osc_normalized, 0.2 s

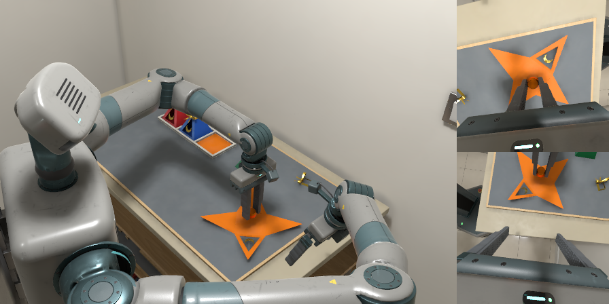R 612 -19 102, -10 36 -93, 96 28 0, 128. L 552 194 59, 0 0 -100, -96 -28 0, 30. Base. Camera 39 -761 1115, 33 72 -61, 91 -40 2

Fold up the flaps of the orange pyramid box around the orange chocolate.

[0.000, 0.000, 0.000, 0.000, 0.000, 0.000, -1.00, 0.006, -0.017, -0.074, 0.000, 0.000, 0.000, 0.57, 0.000, 0.000, 0.000]
